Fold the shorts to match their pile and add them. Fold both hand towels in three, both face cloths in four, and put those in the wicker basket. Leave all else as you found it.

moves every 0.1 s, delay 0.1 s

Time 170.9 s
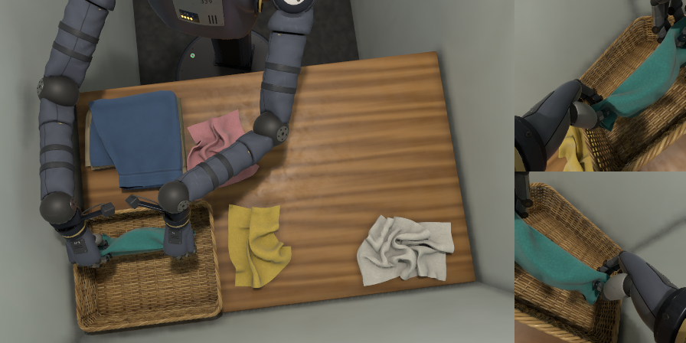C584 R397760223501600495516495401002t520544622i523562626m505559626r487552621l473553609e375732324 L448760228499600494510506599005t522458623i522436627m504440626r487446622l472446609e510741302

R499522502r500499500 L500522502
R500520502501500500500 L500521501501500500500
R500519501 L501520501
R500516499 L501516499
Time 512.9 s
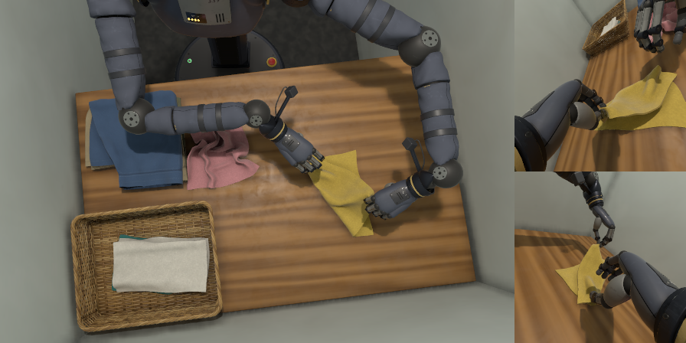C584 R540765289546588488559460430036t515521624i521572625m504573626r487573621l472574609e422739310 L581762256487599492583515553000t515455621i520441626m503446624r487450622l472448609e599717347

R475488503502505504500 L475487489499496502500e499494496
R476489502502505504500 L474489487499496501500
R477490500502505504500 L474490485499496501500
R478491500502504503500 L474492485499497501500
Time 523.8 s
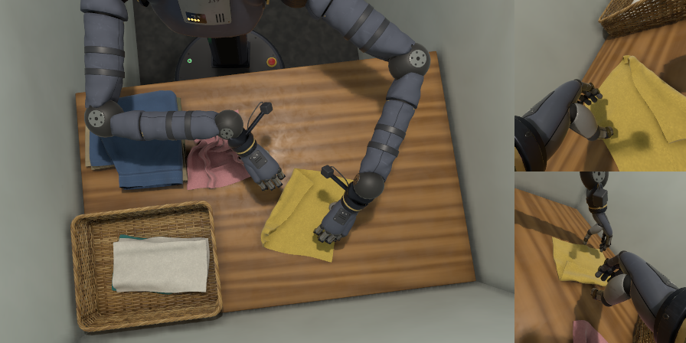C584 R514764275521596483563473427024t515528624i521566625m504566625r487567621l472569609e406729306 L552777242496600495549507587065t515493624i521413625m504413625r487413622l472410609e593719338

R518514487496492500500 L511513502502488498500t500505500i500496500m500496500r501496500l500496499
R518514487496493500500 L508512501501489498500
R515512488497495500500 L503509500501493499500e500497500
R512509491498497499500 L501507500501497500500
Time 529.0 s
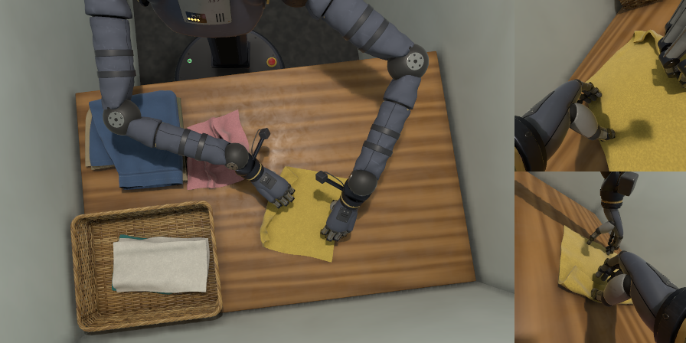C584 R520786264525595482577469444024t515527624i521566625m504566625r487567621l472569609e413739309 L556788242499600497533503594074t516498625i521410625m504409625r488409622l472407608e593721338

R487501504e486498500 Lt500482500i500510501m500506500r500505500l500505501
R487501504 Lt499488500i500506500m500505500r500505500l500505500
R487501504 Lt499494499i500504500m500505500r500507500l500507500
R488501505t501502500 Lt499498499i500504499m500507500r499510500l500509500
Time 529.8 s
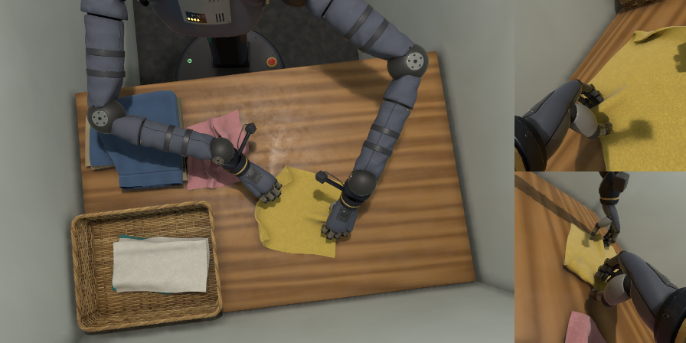C584 R511786268525595482577469444025t515527624i521566625m504566625r487567621l472569609e403740310 L556788242499600497533503594048t516485624i521423625m504421625r487425622l472424609e593721338

Lm500502500r500503500
Li500501500l500502500
hold
Lm500501500r500501500
R500498500
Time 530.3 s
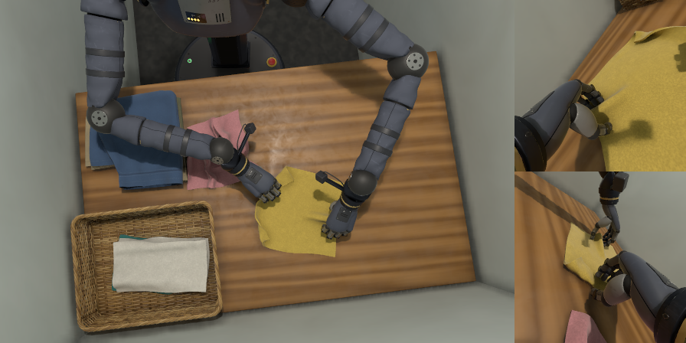C584 R511786268525595482577469444024t515527624i521566625m504566625r487567621l472569609e403740310 L556788242499600497533503594046t516485624i521425625m504423625r487429622l472427610e593721338

R500494500 Ll500501500
R501489500 Li500501500m500501500
R502484500
R506483500 Lr500501500
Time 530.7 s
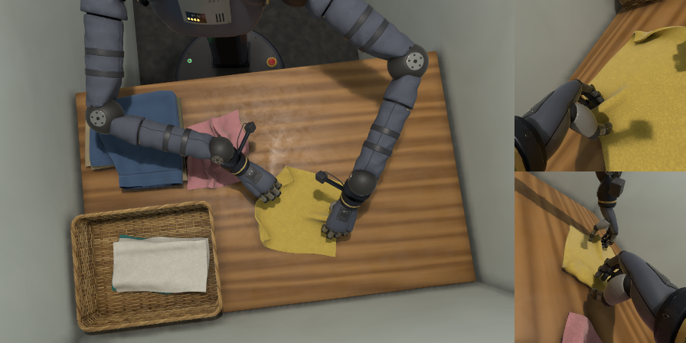C584 R511783268525595482577469444024t515527624i521566625m504566625r487567621l472569609e402738310 L556788242499600497533503594045t516485624i521425625m504424625r487429622l472428610e593721338

R511485501500502500500
R515491502500504500500
R519497503500505500500
R520501502500505500500
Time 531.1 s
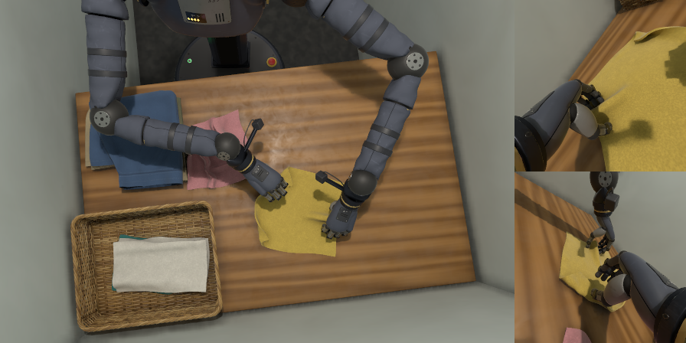C584 R516777268525595481575469441024t515527624i521566625m504566625r487567621l472569609e406737309 L556788242499600497533503594045t516485624i521426625m504424625r487430622l472428610e593721338

R520502503500505500500e522502500
R520501503500504500500e522501500
R520502503500504500500
R518502503500503500500
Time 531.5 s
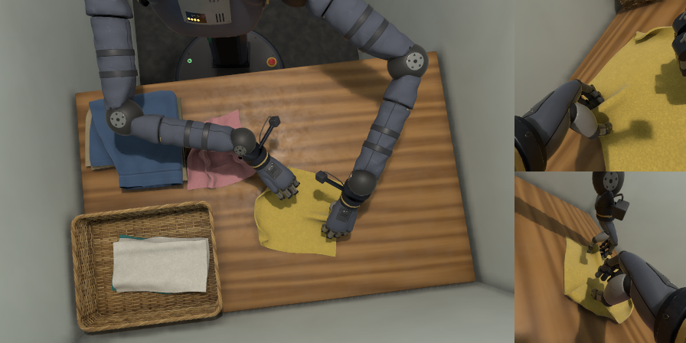C584 R525778270523595479571469436024t515527624i521566625m504566625r487567621l472569609e415738309 L556788242499600497533503594045t516485624i521426625m504424625r487430622l472428610e593721338

R514502502500502500500
R508501501500502500500
R503501500
hold
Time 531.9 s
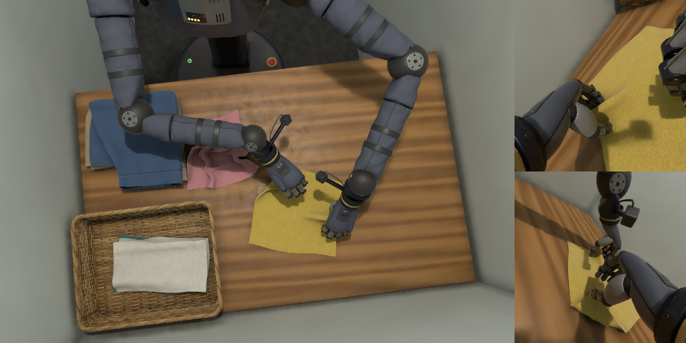C584 R530779270522595479568469434024t515527624i521566625m504566625r487567621l472569609e422740310 L556788242499600497533503594045t516485624i521426625m504424625r487430622l472428610e593721338

hold
hold
R500503500
R500505499
R500508499 Lm500501500
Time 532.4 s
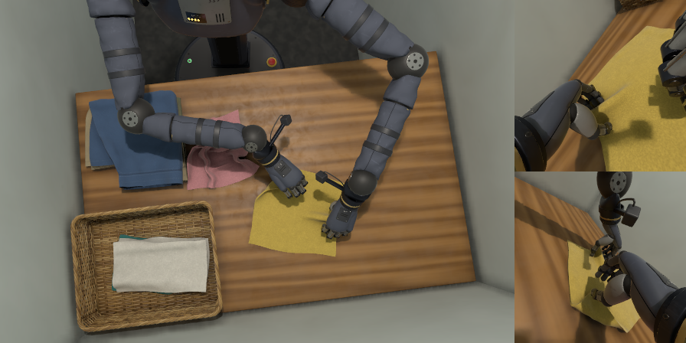C584 R530780270522595479568469434024t515527624i521566625m504566625r487567621l472569609e422740310 L556788242499600497533503594045t516485624i521426625m504424625r487430622l472428610e593721338

R500510499
R499512499
R499511499
R499509498 Ll500501500
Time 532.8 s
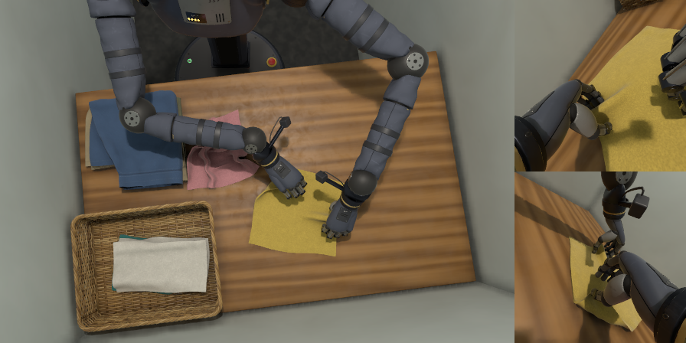C584 R530784270522595479568469434024t515527624i521566625m504566625r487567621l472569609e422742311 L556788242499600497533503594045t516485624i521426625m504425625r487430622l472428610e593721338

R500506498
hold
R500502500
R500501500
hold
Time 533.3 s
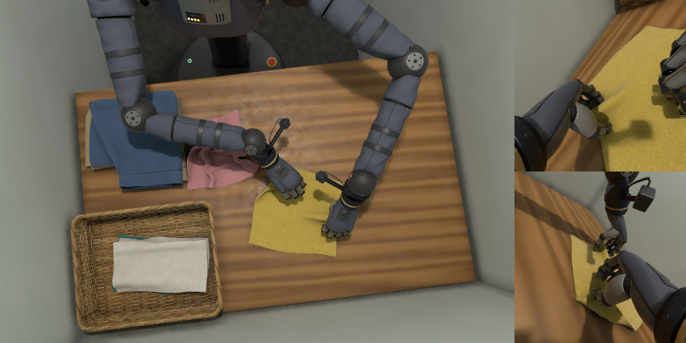C584 R529786270522595479568469434024t515527624i521566625m504566625r487567621l472569609e423744312 L556788242499600497533503594044t516484624i521426625m504425625r487430622l472429610e593721338

hold
R498501501
R495501503
R492501506 Li500501500
R490501507t500498500
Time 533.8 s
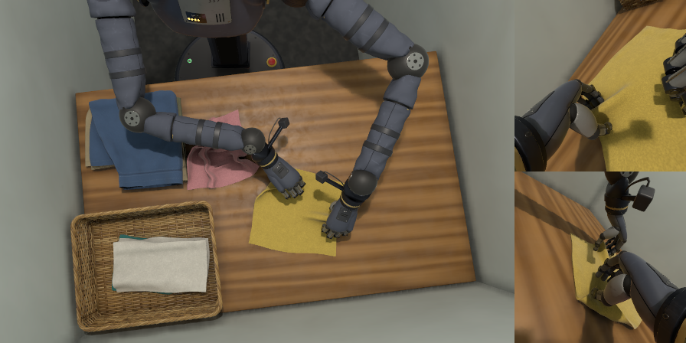C584 R528786270522595479568469434022t515529624i521566625m504566625r487567621l472569609e421744312 L556788242499600497533503594044t516484624i521426625m504425625r487430622l472429610e593721338

R489501508e488500499
R489500508
R489500508t500497501 Lr500501500
R489501508t500497501
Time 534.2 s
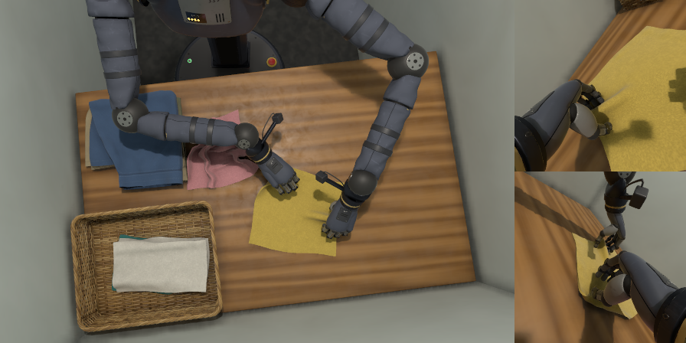C584 R524786274522595478568469434022t515529624i521566625m504566625r487567621l472569609e416744312 L556788242499600497533503594044t516484624i521426625m504425625r487430622l472429610e593721338

R489501508t500497501
R489501508
R489501508t499496500
R489500508
